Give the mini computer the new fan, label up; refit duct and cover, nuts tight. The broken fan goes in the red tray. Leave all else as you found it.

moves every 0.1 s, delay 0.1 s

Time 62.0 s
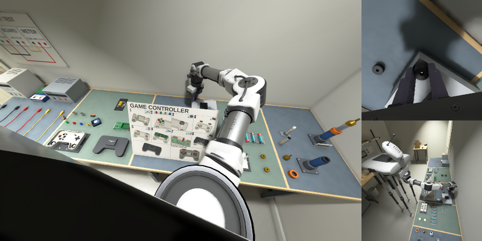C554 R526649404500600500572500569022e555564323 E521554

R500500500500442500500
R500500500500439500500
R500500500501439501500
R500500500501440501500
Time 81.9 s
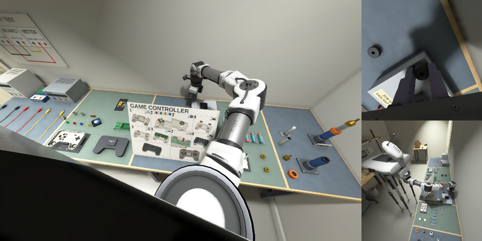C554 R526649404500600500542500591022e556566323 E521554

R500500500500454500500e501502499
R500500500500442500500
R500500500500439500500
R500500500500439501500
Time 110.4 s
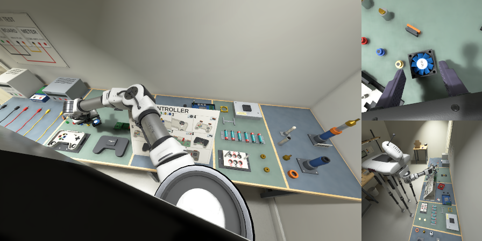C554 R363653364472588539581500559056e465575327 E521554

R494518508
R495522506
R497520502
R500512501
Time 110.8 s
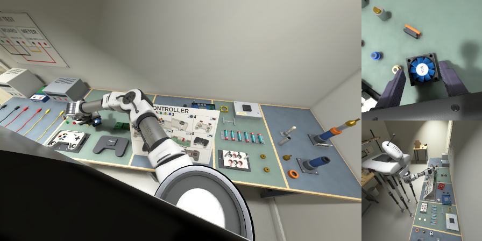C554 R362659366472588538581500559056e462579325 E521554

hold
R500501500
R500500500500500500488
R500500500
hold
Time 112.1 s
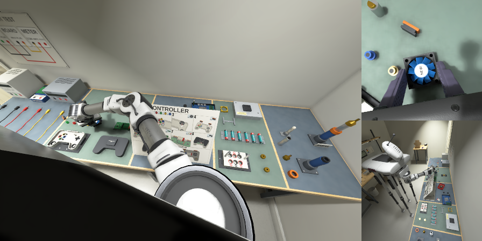C554 R362662367472588539581500559049e461581324 E521554

R503475502
R510463509500502500500
R519460517500503500500
R530469526500504500500
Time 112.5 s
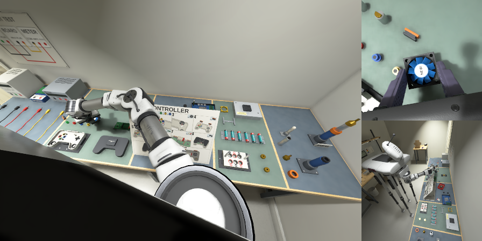C553 R364651369473588539582500557049e466573328 E521554

R538484534500505500500
R542495538500506500500
R543498539500507500500
R545500537500507500500
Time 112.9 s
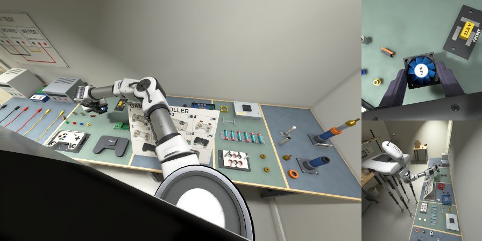C554 R378645381475588541585500552049e476570332 E521554

R546500534500506500500e531494508
R549500530500506500500
R552500525500507500500
R555500518500507500500
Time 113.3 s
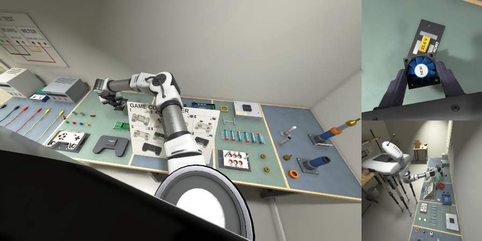C554 R400644396480588543590500543049e494567336 E521554

R556500512500507500500
R558500505499506500500
R558500500499506499500
R558500497500506499500
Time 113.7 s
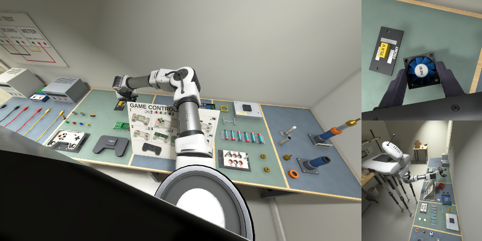C554 R424644401483588545594500534049e513563337 E521554

R558501495500507500500
R558501495500507500500
R558500495499506500500e542487488
R557500495500506499500e539486486
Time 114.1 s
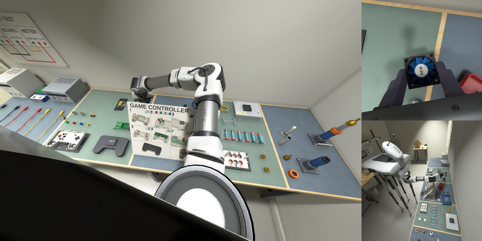C554 R445644399487588546597500526049e527560334 E521554

R557500495500506500500e539489484
R558501495500506500500e539492482
R558500496499506500500e538492480
R557500495499506500500e536491478
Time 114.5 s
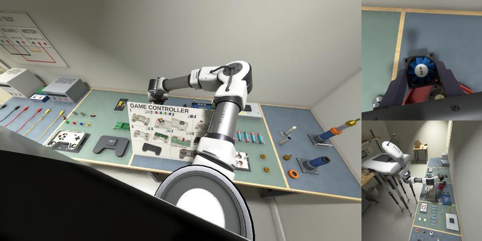C554 R472645397492588547599500517049e548554325 E521554

R557500495500506500500e534492477
R558500495500507499500e532492476
R558500496500507500500e530493475
R558500495500506500500e528493474
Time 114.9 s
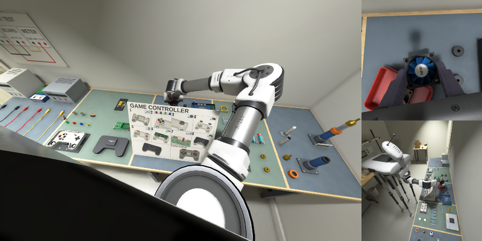C554 R493644395496588548600500509049e559552318 E521554

R558500495500506500500
R557500495500506500500e530503471
R557500496500506500500e531511470
R556502496500506500500
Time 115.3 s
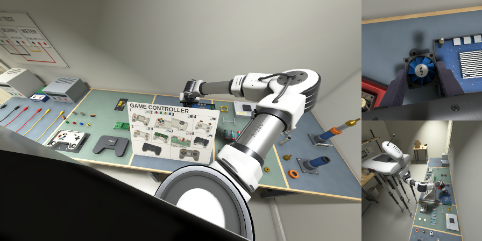C553 R518644393500588548600500500049e572550306 E521554

R552505496500506500500
R538509497500504499500
R523512498500503499500
R510509499
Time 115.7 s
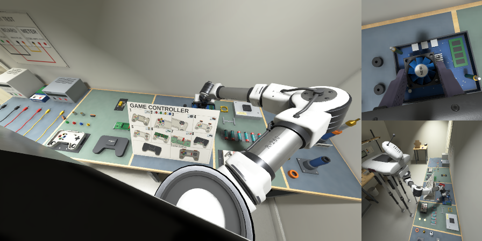C553 R539647391504588548600500492049e581554296 E521554

hold
R500500500
hold
hold
R500504501
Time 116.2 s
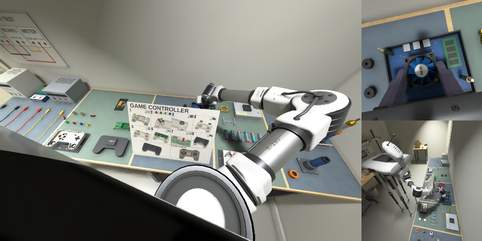C554 R541649390505588548600500491049e581555296 E521554

R500508501500499500500
R500512500
R500512500
R500513500
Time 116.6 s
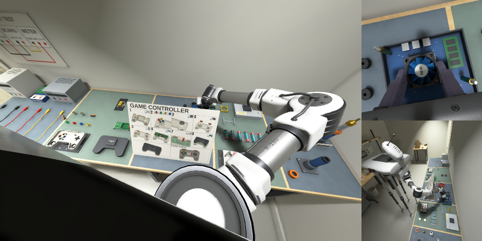C553 R541652391505588548600500491049e581556296 E521554

R500511500
R500507500
R500503500
hold
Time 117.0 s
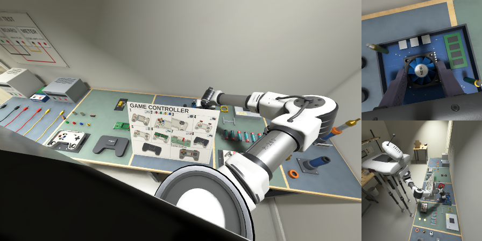C553 R541656391504588548600500491049e582560297 E521554

hold
R500501500500500500515
hold
hold
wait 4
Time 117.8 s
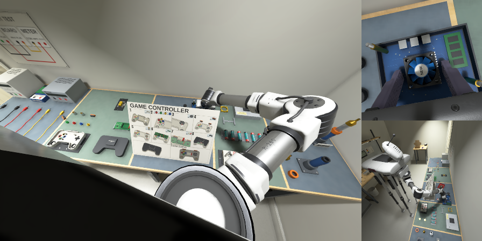C554 R541656391504588548600500491064e582560297 E521554

hold
R501490500
R504479500
R517473502e502479489
R531474504
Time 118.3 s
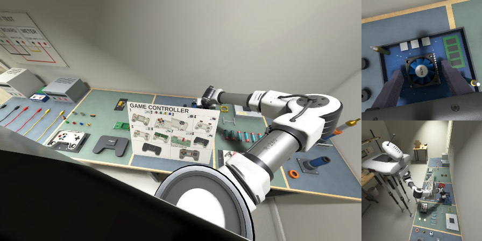C554 R542652391504588548600500491064e582557296 E521554

R543481507499500501500
R549490508
R552499508499501500500
R551504508
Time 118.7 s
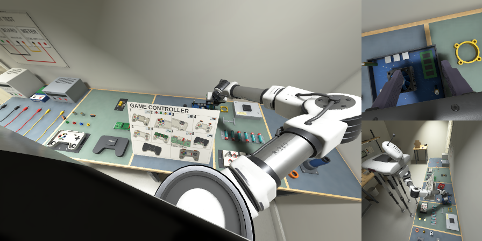C553 R558644393504588547600500491064e584553290 E521554

R547510507
R541515506
R527520504
R514520502
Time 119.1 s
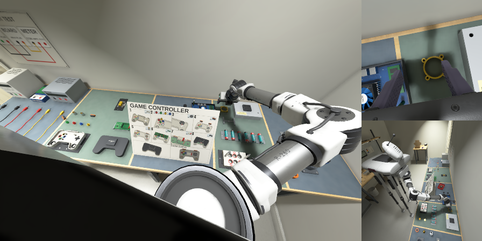C553 R579649396504589546600500491064e588562287 E521554

R505513501
R502505500
hold
hold
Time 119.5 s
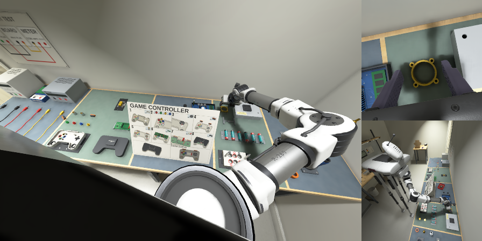C553 R581653396504589546600500491064e588564287 E521554

R500508500
R500517500
R500522500
R500520500
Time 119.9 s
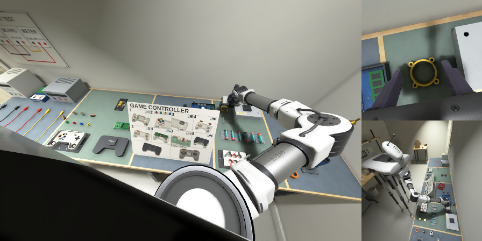C553 R581657396504589546600500491064e588566288 E521554

R500512500
hold
hold
R500500500500500500481
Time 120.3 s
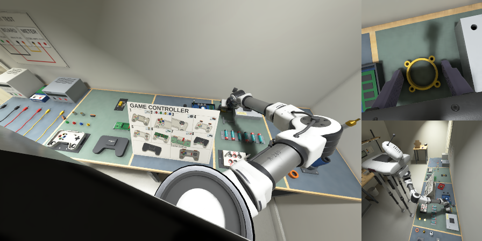C553 R581662396505589546600500491064e588569289 E521554

R500500500
hold
hold
hold
hold
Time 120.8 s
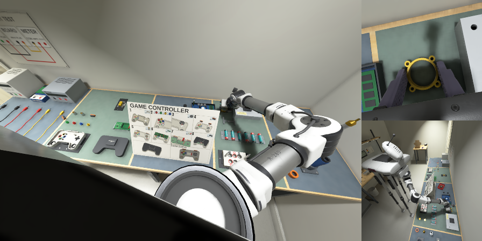C553 R581662396505589546600500491049e588569289 E521554

hold
R500500500500500500494
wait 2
R499488500
R497475500
R489463499
R479459497
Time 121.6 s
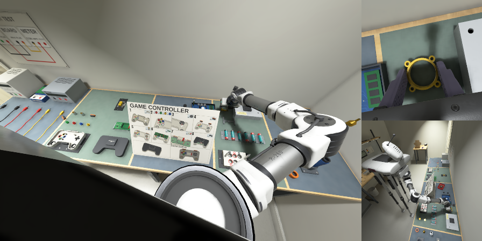C554 R580655396505588546600500491049e588564288 E521554

R465465495
R455476494
R447489494e488478512
R446497494
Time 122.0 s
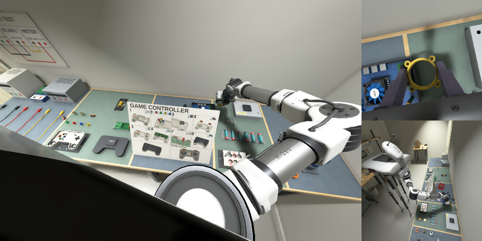C553 R567643395505588547600500490049e586555288 E521554

R448505494
R454510495
R467515496
R481517498
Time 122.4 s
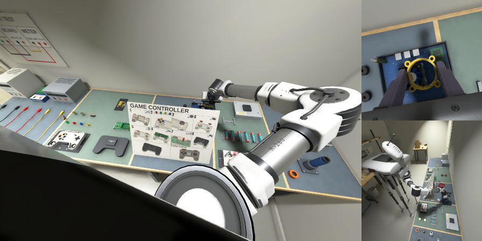C553 R544645392505588547600500491049e580552296 E521554

R493512499
hold
hold
hold
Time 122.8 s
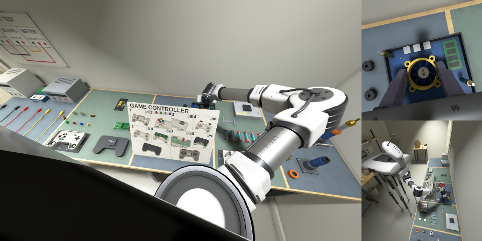C554 R541649392504588547600500491049e580554297 E521554

R500504500
R500507500
R500509500
R500509500
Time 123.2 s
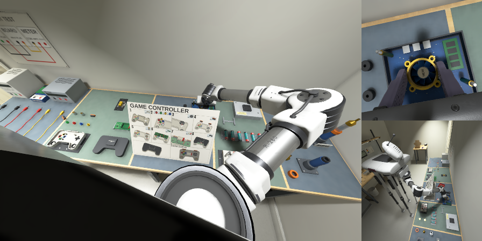C554 R541651392504588546600500491049e580555298 E521554

R500506500
hold
hold
R500501500499500500515
hold
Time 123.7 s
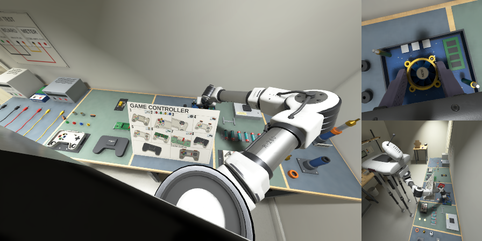C553 R541652392505588547600500491049e580556298 E521554

hold
hold
hold
hold
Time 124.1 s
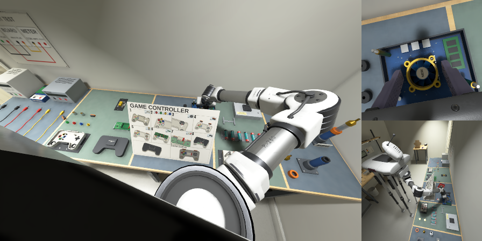C553 R541653392505589546600500491064e580556298 E521554

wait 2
R502489500
R506478500
R523474500501500500500
R541478500502500500500e510486477
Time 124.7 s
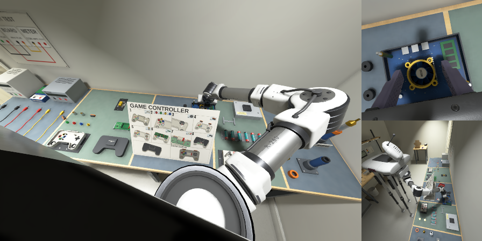C553 R545646392504589546600500491064e581552295 E521554

R554485500502501500500
R556491500502501500503
R557496500502501500500
R558499500502501500500
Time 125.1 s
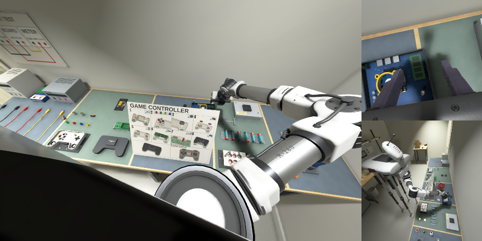C553 R565641392505587548599500490064e585550287 E521554

R558500500502501500500
R558499501502501500500
R558500501502501499500
R558501500502501499500
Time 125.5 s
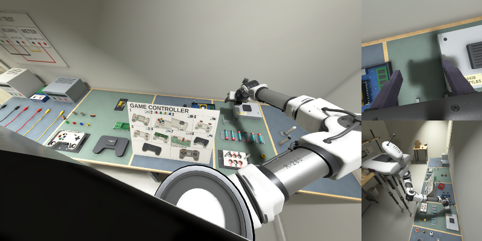C553 R592641392506586551599500488067e591558278 E521554

R557503500502501499500
R554504500502502500500
R541507500
R527509500
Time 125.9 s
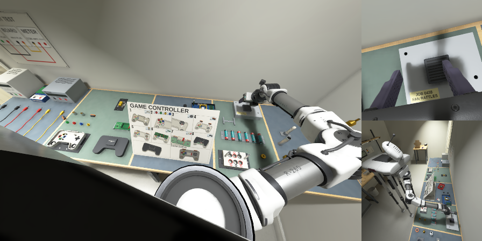C553 R612642391507585552599501486067e593565276 E521554

R513507500501500499500
hold
R501500500
hold
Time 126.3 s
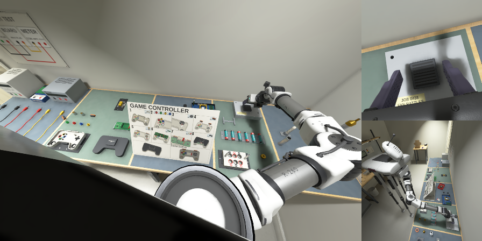C553 R617645391507584553599500486067e593569276 E521554

R500501501
R499509501
R500517500
R500522500
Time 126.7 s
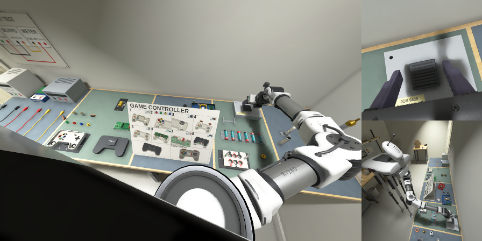C553 R617647391507584553599500486067e593570276 E521554

R500519500
R500512501
hold
hold
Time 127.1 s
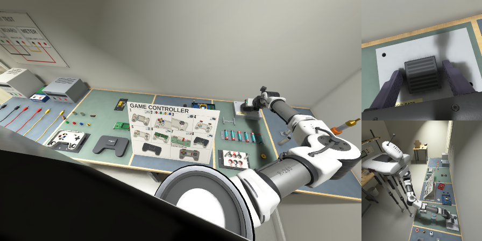C554 R617653392507584553599500486067e593575278 E521554

R500500499500500500473
hold
hold
hold
hold
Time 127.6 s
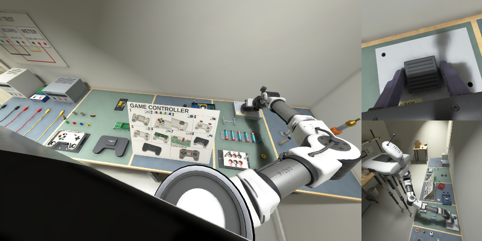C554 R617654391507584553599500486051e593575277 E521554

hold
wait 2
R499487500
R496474500
R487461500
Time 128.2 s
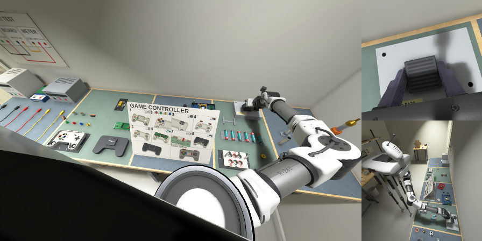C554 R617652391507585553599500486051e593574277 E521554

R474457500
R460463500500499500500
R451474500
R445485500
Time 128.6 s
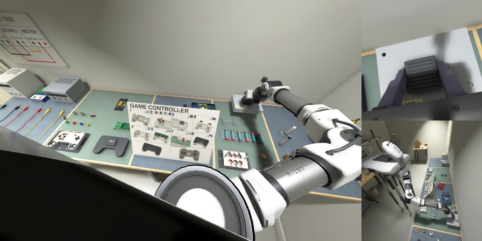C553 R607636392508584553599500486051e593561274 E521554

R443492500499499500500
R441497500
R441499500500498501500e492488512
R442500500e495498511
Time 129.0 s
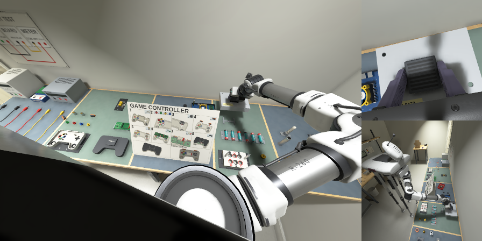C554 R581632392507585553599499488051e588548278 E521554

R442500500e494499514
R442501501500499500500
R443502501
R451504500500499500500
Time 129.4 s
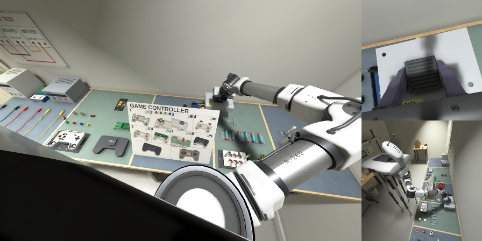C554 R560632392506584553599500489051e586548283 E521554

R460507500500499500500
R475513500
R486520500
R495523500
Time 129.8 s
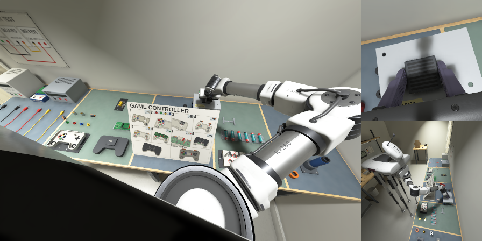C554 R543636392505584553600500490051e583549291 E521554

R499521499
R501513499
R500504500
hold
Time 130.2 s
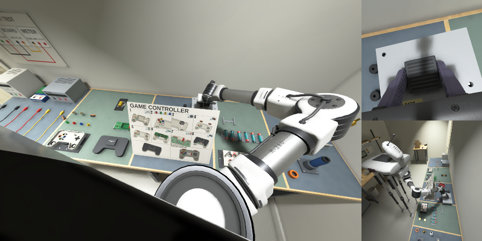C554 R541644392505584553600500490051e583555293 E521554

hold
R500503499e499499501
R500507499e499501502
R500509499
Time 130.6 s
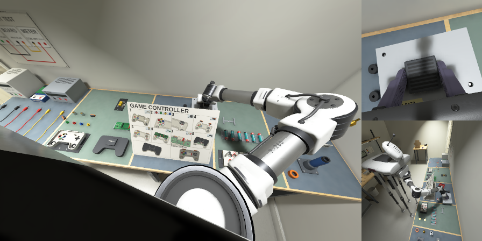C554 R541645392505585553600500490051e583555293 E521554

R500508500
R500505500
hold
hold
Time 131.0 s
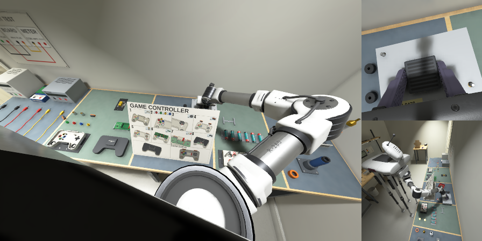C554 R541648392505584553600500490051e583557294 E521554

R500500500500499500515
hold
hold
hold
hold
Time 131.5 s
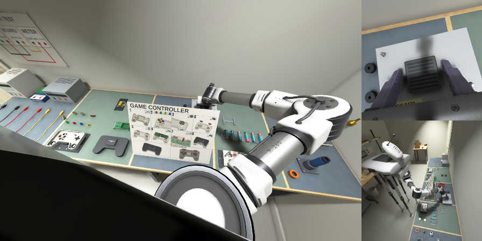C554 R541648392505584554600500491066e583557294 E521554

hold
R497490501498496500500
R492481502496491500500
R484483504493480499500e489477507
R478491506490470499500
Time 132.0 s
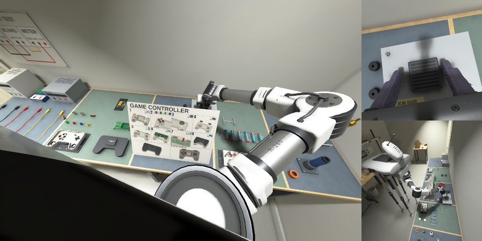C553 R539643393500586550600500500066e581551295 E521554

R475496509489464498470e493511515
R471498509488459495500e496539520
R469500509487453492500e487541529
R468502509487449489500e471530541
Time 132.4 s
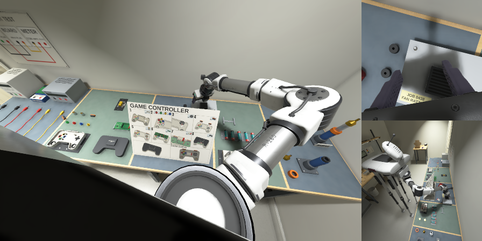C553 R528641396483594530586499552066e577562304 E521554

R467504511489445486500e457515547
R468509512491445485500
R472518513495448484500
R479525510498460487500
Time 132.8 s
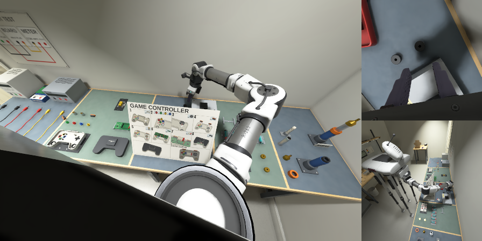C553 R515644401490599503525500597036e558568322 E521554

R488527506499476492500
R496521503500489496500
R499510502
hold
